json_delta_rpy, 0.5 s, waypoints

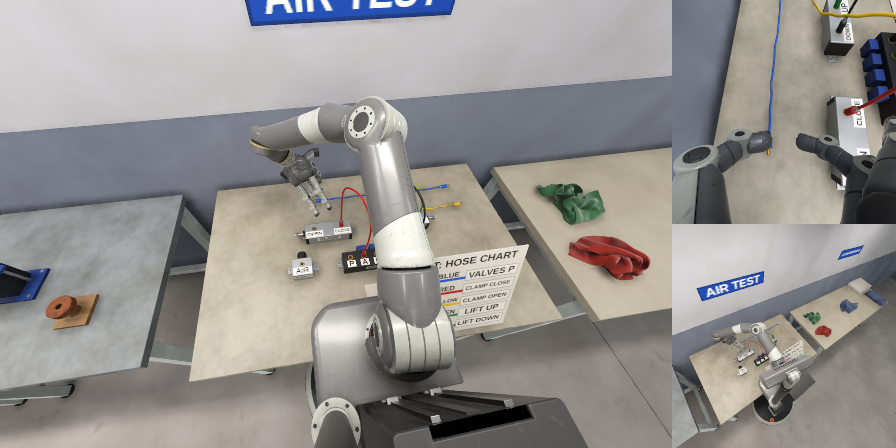R 648 101 133, -1 -57 -82, -100 2 0, 28, tips 0 -27 158, 30 125 157, 0 25 160, -30 118 163. Base. Camera 9 146 848, 54 -9 -84, -16 -99 0

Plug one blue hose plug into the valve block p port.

{"arm": {"position": {"x": 29.3, "y": -10.2, "z": -73.8}, "rotation": {"roll": 33.4, "pitch": -1.2, "yaw": 0.0}, "thumb": {"thumb_x": 0.0, "thumb_y": 0.1, "thumb_z": 0.1}, "index": {"index_x": 0.0, "index_y": -0.4, "index_z": 0.5}, "middle": {"middle_x": 0.0, "middle_y": -0.2, "middle_z": -0.1}, "ring": {"ring_x": 0.0, "ring_y": 6.2, "ring_z": -6.1}}}
